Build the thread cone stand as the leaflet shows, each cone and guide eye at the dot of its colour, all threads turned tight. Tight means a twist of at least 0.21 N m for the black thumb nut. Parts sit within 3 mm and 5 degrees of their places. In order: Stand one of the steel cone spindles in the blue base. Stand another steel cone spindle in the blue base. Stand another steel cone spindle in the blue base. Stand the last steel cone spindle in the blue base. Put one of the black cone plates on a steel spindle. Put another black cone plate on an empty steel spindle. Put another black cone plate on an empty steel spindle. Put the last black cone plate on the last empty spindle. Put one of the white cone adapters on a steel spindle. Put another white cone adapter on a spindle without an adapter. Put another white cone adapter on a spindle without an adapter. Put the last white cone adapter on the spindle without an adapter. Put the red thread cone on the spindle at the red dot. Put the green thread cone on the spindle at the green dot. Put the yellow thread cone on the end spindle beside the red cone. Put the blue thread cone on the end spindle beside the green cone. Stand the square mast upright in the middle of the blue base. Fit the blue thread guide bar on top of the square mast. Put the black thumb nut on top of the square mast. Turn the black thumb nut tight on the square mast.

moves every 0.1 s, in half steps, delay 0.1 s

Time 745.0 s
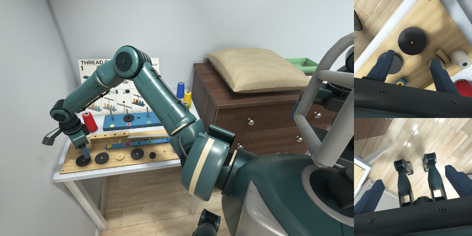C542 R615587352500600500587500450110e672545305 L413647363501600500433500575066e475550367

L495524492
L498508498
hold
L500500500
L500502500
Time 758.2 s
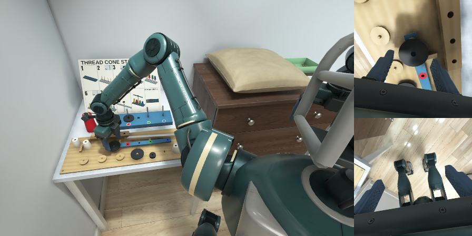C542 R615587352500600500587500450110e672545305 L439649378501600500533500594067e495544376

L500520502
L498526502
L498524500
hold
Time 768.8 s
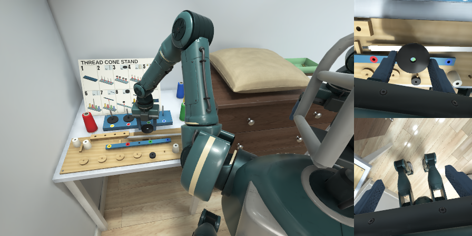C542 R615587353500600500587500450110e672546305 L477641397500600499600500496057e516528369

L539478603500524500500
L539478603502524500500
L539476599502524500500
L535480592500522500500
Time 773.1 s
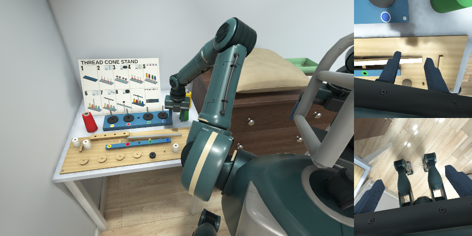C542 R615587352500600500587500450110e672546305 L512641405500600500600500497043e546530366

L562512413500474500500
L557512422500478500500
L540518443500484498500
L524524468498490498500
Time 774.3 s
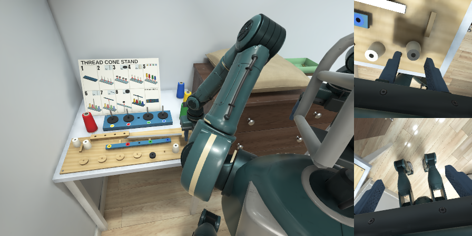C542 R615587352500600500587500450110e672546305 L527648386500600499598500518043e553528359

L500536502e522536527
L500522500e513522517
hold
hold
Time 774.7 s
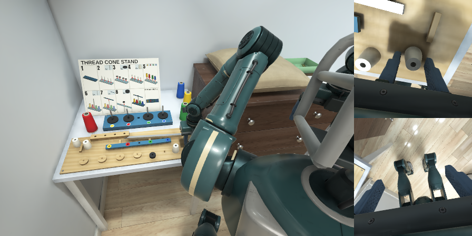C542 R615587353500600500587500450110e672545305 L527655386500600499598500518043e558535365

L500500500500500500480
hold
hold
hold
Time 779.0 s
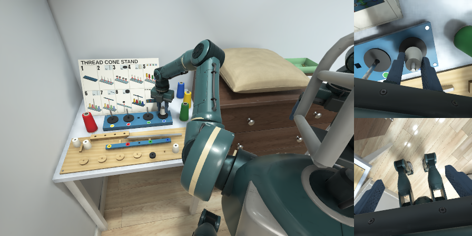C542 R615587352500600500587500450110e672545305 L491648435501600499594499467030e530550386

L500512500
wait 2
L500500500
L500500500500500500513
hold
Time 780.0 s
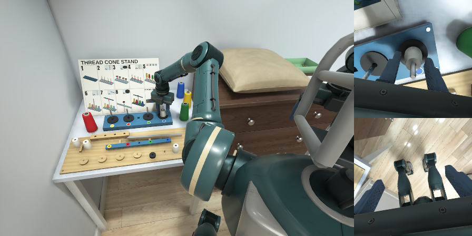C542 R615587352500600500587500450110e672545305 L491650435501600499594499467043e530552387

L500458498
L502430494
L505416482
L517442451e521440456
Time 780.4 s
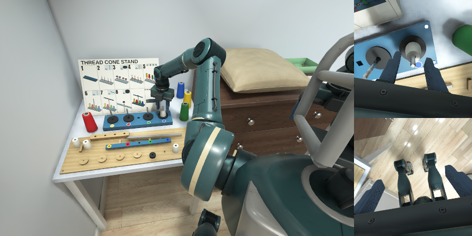C542 R615587353500600500587500450110e672545305 L491642434500600499594499467043e531547385

L526484416
L531510400
L531518398
L531522398
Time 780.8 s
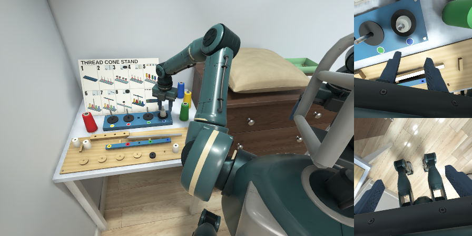C542 R615587352500600500587500450110e672546305 L495636419501600500594499467043e536536375

L531522398
L533520395
L533520395
L531520400
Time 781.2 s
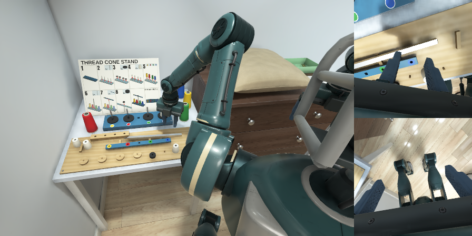C542 R615587352500600500587500450110e672546305 L502640398500600500594500467043e539527366

L528520408
L519524434
L511528461
L505520484
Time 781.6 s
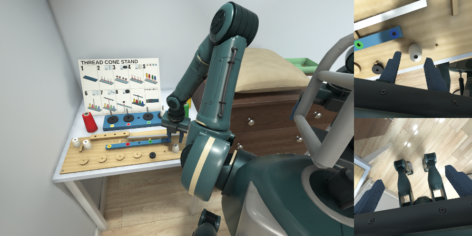C542 R615587352500600500587500450110e672546305 L508644379500600500594500467043e535522360

L502508494
hold
hold
L500518502
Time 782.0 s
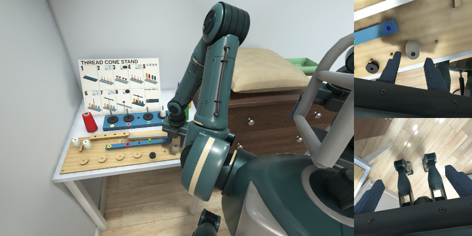C542 R615587352500600500587500450110e672546305 L509647377501600499594499467043e532522361

L500534504
L500542502
L500538502
L500524500500500502500
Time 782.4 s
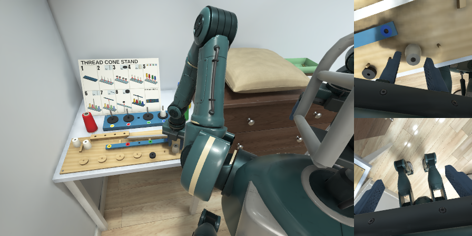C542 R615587353500600500587500450110e672546305 L509652377501600499594499467043e526525365

hold
hold
L502498500500500500481
hold
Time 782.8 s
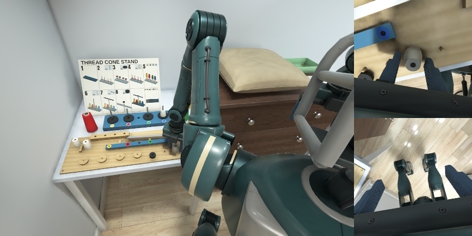C542 R615587352500600500587500450110e672546305 L509655377500600499594500467043e523527368

hold
hold
hold
hold
L500480500
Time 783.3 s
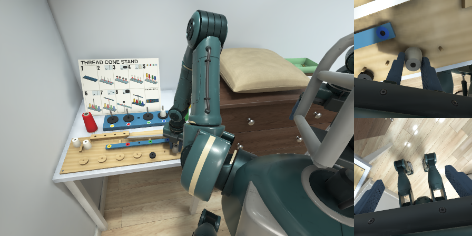C542 R615587352500600500587500450110e672546305 L509655377500600499594500467030e523527368

L496458504500502500490
L482442525500504500500
L465442549500506500500
L451454568500510500500
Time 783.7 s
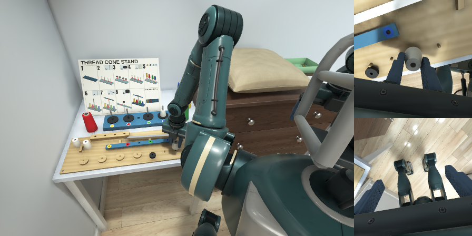C542 R615587352500600500587500450110e672545305 L508648379500600499594500465029e532524363

L442466580500512500500
L438472585500512500500
L438474587500512500500
L438474587500512500500
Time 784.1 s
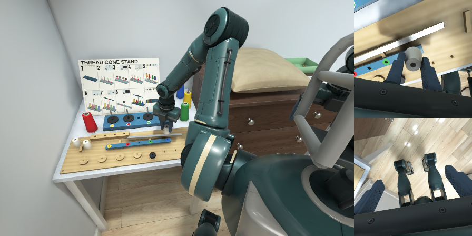C542 R615587353500600500587500450110e672546305 L496640395500600499591499458029e533526366

L438474587500512500500
L438474587502512500500
L438474587502510502500
L440474584502510502500
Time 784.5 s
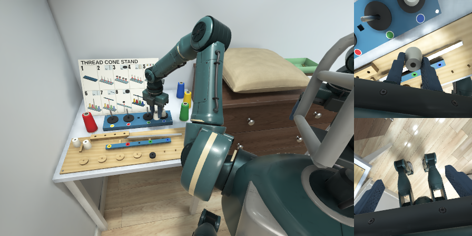C542 R615587352500600500587500450110e672546305 L483634413501600499587499450029e526533374

L445478578500512500500
L460494559
L474510536502506500500
L489512517
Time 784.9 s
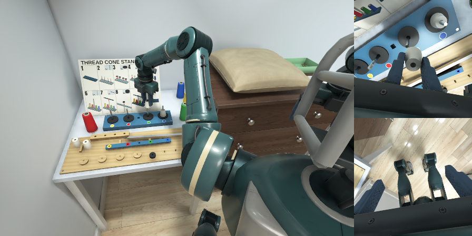C542 R615587352500600500587500450110e672546305 L472630429501600498583498444029e517541380

hold
hold
hold
hold
hold
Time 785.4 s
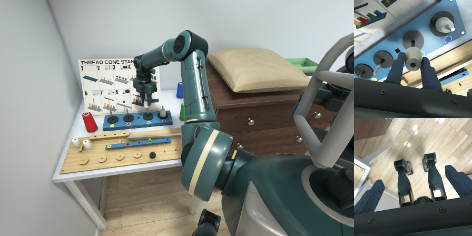C542 R615587352500600500587500450110e672546305 L470632431500600499582499443029e515543382

hold
L502500502
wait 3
L500506500
L500514502500500502500
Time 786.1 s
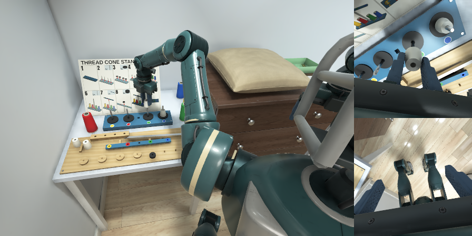C542 R615587352500600500587500450110e672546305 L471632431500600499582499443029e515543382

L500518502
L500522500
L500536498
L500552500
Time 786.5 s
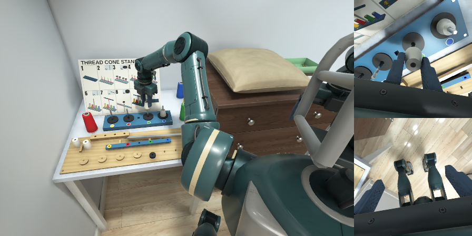C542 R615587352500600500587500450110e672546305 L471635431500600499582500443029e516544383

L500558500
L500554500
L500540500
L500526500
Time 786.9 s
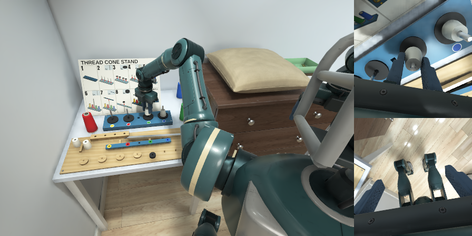C542 R615587352500600500587500450110e672546305 L471648431500600499582500443029e514551386

L500514500
hold
hold
hold
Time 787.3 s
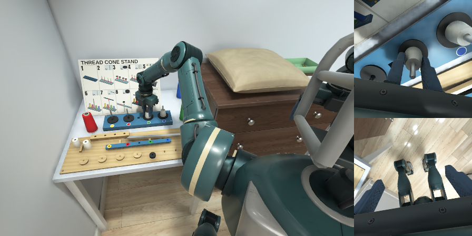C542 R615587352500600500587500450110e672546305 L471650431500600499582500443029e513552387

L500498500500500500513
hold
hold
hold
L500490500
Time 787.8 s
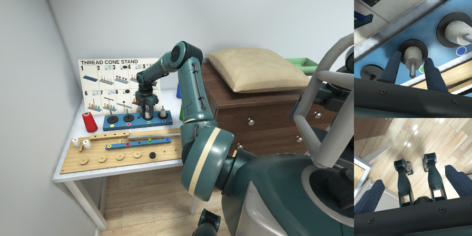C542 R615587352500600500587500450110e672546305 L471650431499600499582500443042e513552387

L500470500
L498444498
L494420496
L475428480500502500500
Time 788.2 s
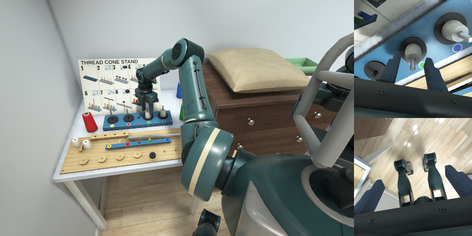C542 R615587353500600500587500450110e672546305 L470644431499600500582500443042e514548385

L445460458500506500500
L423494437498510500500
L415510434498510500500
L415514432500510500500
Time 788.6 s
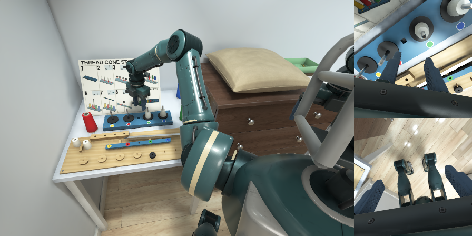C542 R615587352500600500587500450110e672546305 L461634423500600500580500440042e509542380

L415514432500510500500
L415516432500510500500
L415516434500510500500
L417514434500510500500
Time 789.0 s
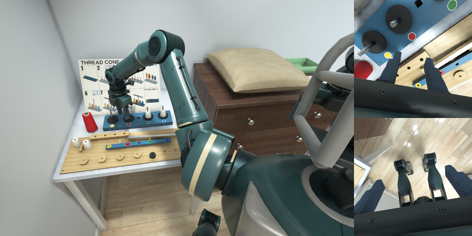C542 R615587352500600500587500450110e672546305 L443637409500600500575500434042e496541375

L417514434500510500500
L415514434500508500500
L415516434500508500500e444528480
L417514434498510500500e453536487
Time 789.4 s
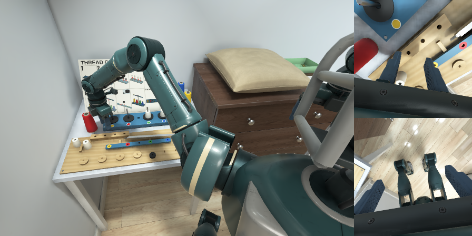C542 R615587352500600500587500450110e672546305 L426640395501600500571500429042e483544369

L421514437500510500500e460542495
L436518448500508500500e466542496
L458524467e478538504
L479524485e488528505
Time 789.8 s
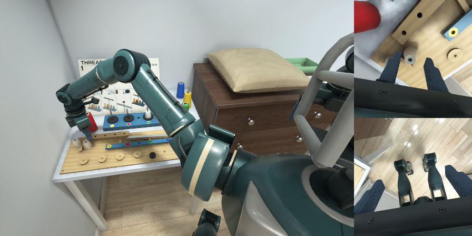C542 R615587352500600500587500450110e672545305 L410644382501600500566499425042e473552367

L494512494e496512504
hold
hold
L500500502500502500500
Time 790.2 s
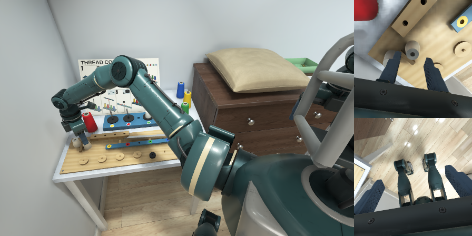C542 R615587352500600500587500450110e672545305 L407647380501600500565499424042e472556367

hold
L500500500
L500508500
L500526502
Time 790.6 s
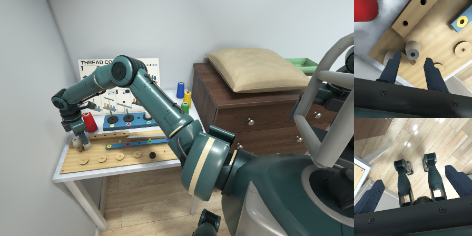C542 R615587352500600500587500450110e672545305 L407647380501600500565499424042e472556367

L500540502500500502500
L500542500
L500532500
hold
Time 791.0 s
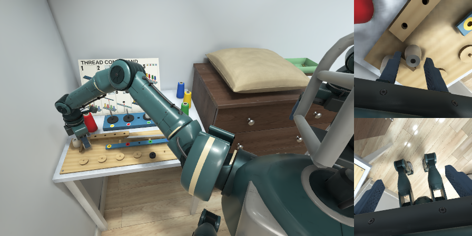C542 R615587352500600500587500450110e672545305 L407654380500600500565500424042e470560367

hold
hold
L500500500500500500481
hold
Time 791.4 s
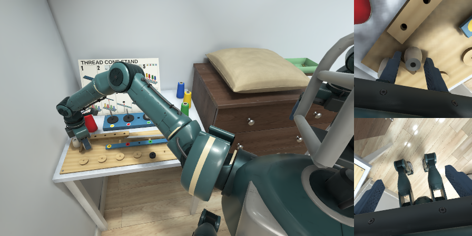C542 R615587352500600500587500450110e672545305 L407655380500600500565500424042e470560367

hold
hold
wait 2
L500498500500500500492
hold
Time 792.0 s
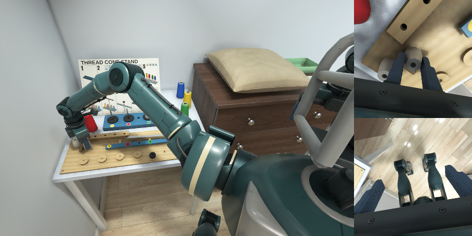C542 R615587352500600500587500450110e672545305 L407655380500600500565500424029e470560367

hold
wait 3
L500484502
L502464504
L509444519500502500500
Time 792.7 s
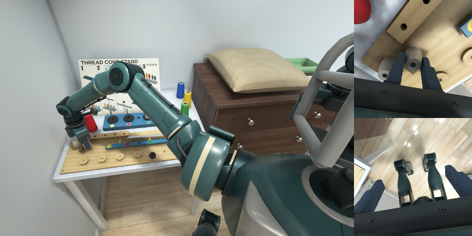C542 R615587353500600500587500450110e672545305 L407654380500600500565500424029e470560367

L517438537500506500500
L524444560500512500500
L532458578500514498500
L536466588500514498500
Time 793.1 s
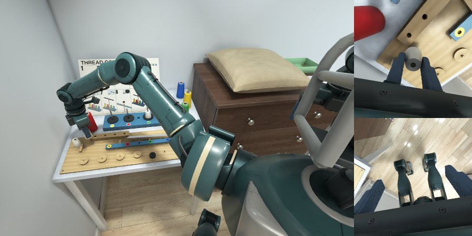C542 R615587352500600500587500450110e672545305 L410642387500600500561500421029e475554369

L536466588500516500500
L536466586500516500500
L536466586500516500500
L536468584500514500500
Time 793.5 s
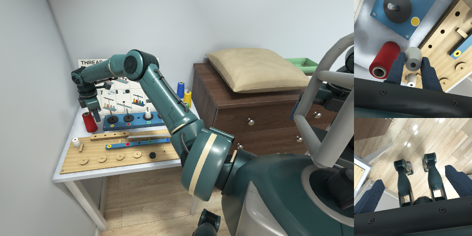C542 R615587352500600500587500450110e672545305 L418635406501600499552499415029e480554374

L531472576500512500500
L522490555502510498500
L512510531502506498500
L505512514
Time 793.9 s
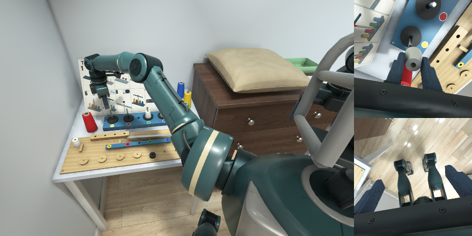C542 R615587353500600500587500450110e672545305 L424630421501600499544499410029e482559377

hold
L500500500
hold
hold
hold
